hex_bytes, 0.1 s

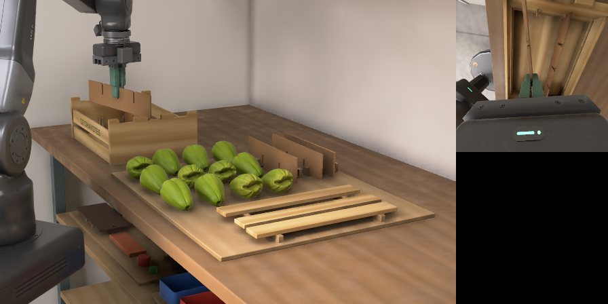R -268 365 1847, 0 100 0, 75 0 66, 3. Camera 505, 0 27 96, 100 -1 0

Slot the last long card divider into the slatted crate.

80380184E8027FF885FFA
